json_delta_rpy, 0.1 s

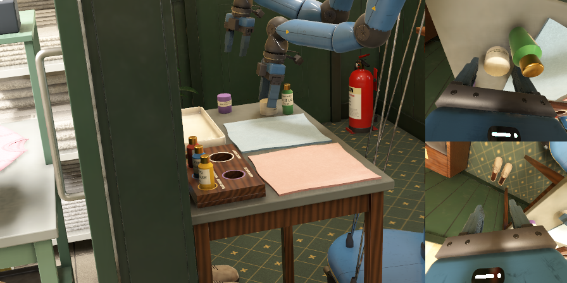R 474 -435 141, 21 0 -98, -67 72 -14, 56. L 422 -134 43, 21 2 -98, -13 99 0, 74. Base. Camera 764 1792 649, -8 -93 -35, -99 11 -7

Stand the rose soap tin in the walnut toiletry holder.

{"left": {"grip": 0.36}}
